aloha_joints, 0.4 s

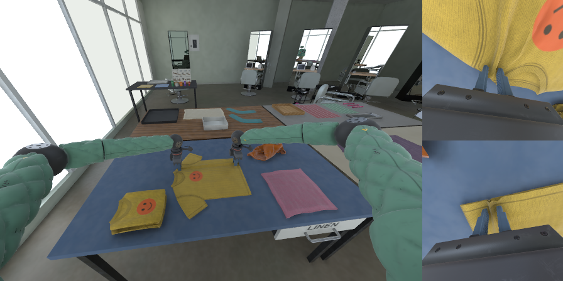R joints 89 41 -113 87 -90 66 -43, 853 -264 814, 0 0 -100, -100 0 0, 19. L joints 82 31 -102 86 84 -73 -34, 852 113 814, -1 0 -100, -100 0 1, 19. Torso joints 702. Base. Head -7 33. Camera 153 -12 1480, 83 -10 -55, -12 -99 0
[1.434, 0.540, -1.786, 1.493, 1.470, -1.274, -0.586, 0.18, 1.556, 0.714, -1.973, 1.526, -1.570, 1.151, -0.759, 0.18, 0.702, 0.000, 0.000, 0.000, -0.122, 0.575]

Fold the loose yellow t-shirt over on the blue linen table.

[1.433, 0.540, -1.787, 1.493, 1.469, -1.273, -0.589, 0.11, 1.554, 0.712, -1.974, 1.524, -1.572, 1.151, -0.755, 0.11, 0.701, 0.000, 0.000, 0.000, -0.122, 0.575]
